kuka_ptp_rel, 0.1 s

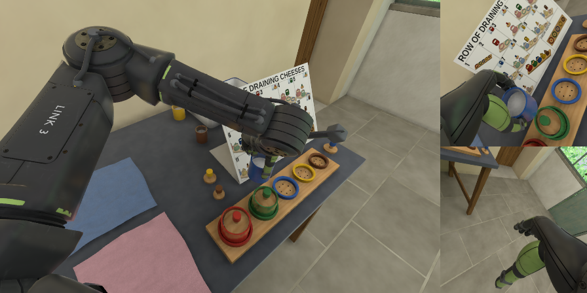R joints -44 40 92 114 87 -99 -26, 156 -569 191, 0 0 -100, 100 0 0, 96, tips 15 -12 123, 21 106 124, 4 106 125, -13 107 122, -28 104 102. L joints 106 16 -104 111 68 -93 117, 452 27 180, 0 1 -100, -93 -37 0, 57, tips 15 -9 124, 23 -82 126, 6 -81 126, -9 -41 62, -21 -40 56. Torso joints 403. Base. Head 18 45. Camera 98 22 575, 67 22 -71, 31 -95 0

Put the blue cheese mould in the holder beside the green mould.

R: PTP_REL {A1 0.04, A2 -0.12, A3 -0.15, A4 0.03, A5 -0.09, A6 0.10, A7 -0.09}
L: PTP_REL {A1 -1.69, A2 -2.35, A3 0.50, A4 -4.15, A5 -1.57, A6 1.90, A7 -3.41}
L: GRIP(42.4)
L: SET_little({little_x -0.2, little_y 0.0, little_z -1.1})
SET_torso({t1 1.0})
